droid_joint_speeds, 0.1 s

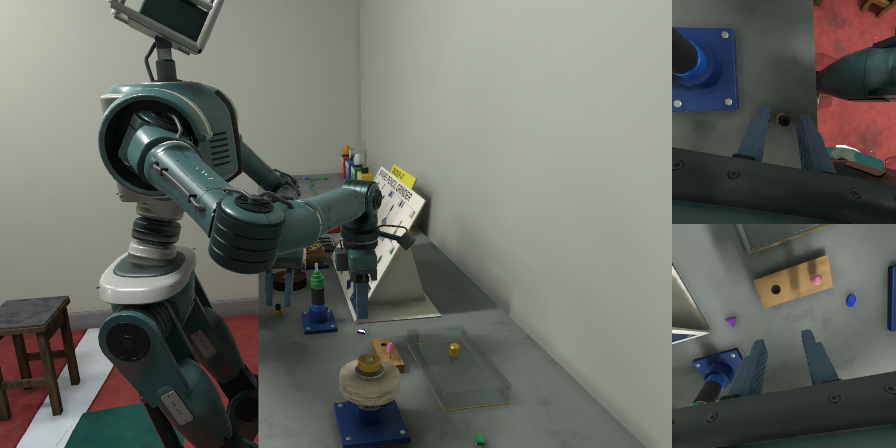R joints 61 56 -76 116 -108 88 59, 390 -228 901, -1 0 -100, 0 -100 0, 38. L joints 40 27 -85 123 -133 72 -10, 226 -35 834, -8 -43 -90, -98 18 1, 30. Torso joints 439. Base. Camera 294 -1113 1320, 6 96 -28, 100 -7 -3

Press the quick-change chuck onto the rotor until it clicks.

[0.00, 0.00, 0.00, 0.00, 0.00, 0.00, 0.00, 0.65, -0.01, -0.05, -0.01, -0.06, -0.02, -0.01, 0.00, 0.72, 0.000, 0.000, 0.000, 0.00]
